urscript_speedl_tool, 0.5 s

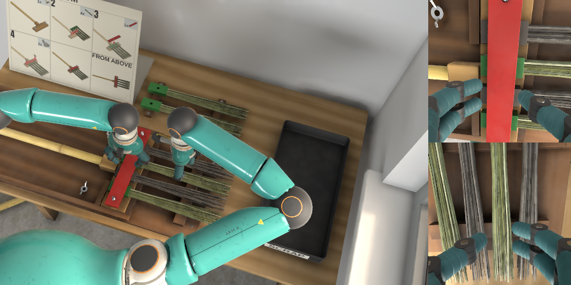R -36 1166 543, 0 100 1, 29 0 96, 27, tips 0 -22 145, 12 22 146, -12 21 146. L -192 1188 570, -8 100 3, 95 9 -30, 39, tips 0 29 145, 12 -27 147, -12 -27 146. Base. Camera 1269, 3 88 47, 100 -4 0

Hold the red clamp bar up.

speedl(in_tool([0.000, 0.000, 0.000, 0.00, 0.00, 0.00]), a=5) # right
rq_move(202) # right
set_thumb([0.000, 0.000, 0.000]) # right
set_index([0.000, 0.000, 0.000]) # right
set_middle([0.000, 0.000, 0.000]) # right
speedl(in_tool([-0.002, 0.005, 0.056, 0.00, 0.00, -0.02]), a=5) # left
rq_move(170) # left
set_thumb([0.000, 0.000, 0.000]) # left
set_index([0.000, 0.000, 0.000]) # left
set_middle([0.000, 0.000, 0.000]) # left
set_base([0.000, 0.000, 0.000])
